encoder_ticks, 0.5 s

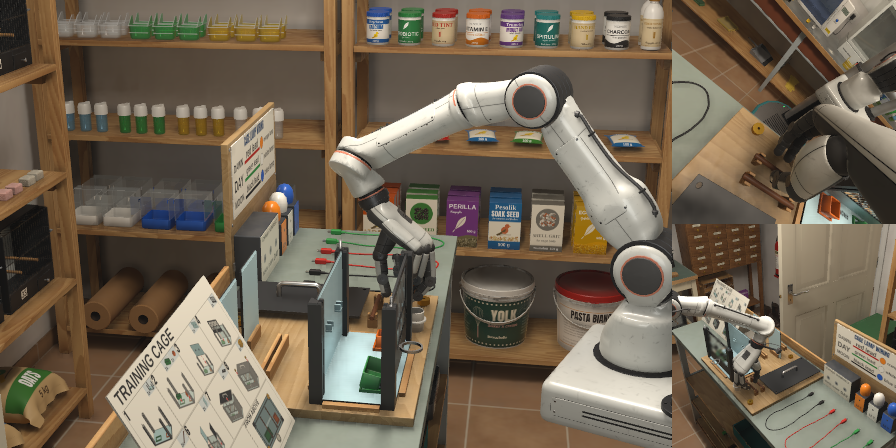R joints -1 32 87 -39 108 124, 571 -21 77, 10 16 -98, -92 -36 -15, 25, tips 21 44 176, 34 89 178, 9 89 178, -14 57 93, -30 55 84. Torso joints 516. Base. Camera -323 1701 889, 49 -81 -32, -86 -52 -1
2042,2416,3040,1600,3275,3455,25,21,44,176,34,89,178,9,89,178,-14,57,93,-30,55,84,516,0,0,2048

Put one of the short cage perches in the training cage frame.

2042,2437,3046,1618,3239,3475,15,21,48,176,34,84,178,9,84,178,-14,57,94,-30,56,84,516,0,0,2048
